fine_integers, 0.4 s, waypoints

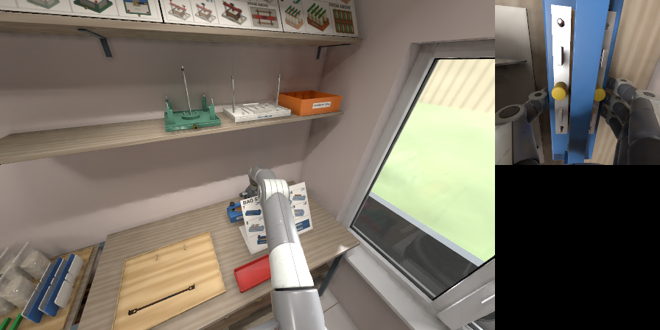R 792 -137 48, 5 3 -100, 99 12 5, 84, tips 0 -57 176, 30 51 178, 0 50 178, -30 50 178. Base. Camera 25 134 885, 81 -25 -53, -29 -96 0
79183,-13658,4801,20695,23437,885,8375,0,-5656,17578,3034,5096,17794,0,5049,17791,-3034,5007,17785,0,0,0

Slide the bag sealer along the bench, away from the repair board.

79399,-17839,4775,20565,23322,695,6870,0,-2603,17127,3034,3311,17598,0,3197,17590,-3034,3326,17601,0,-1,6
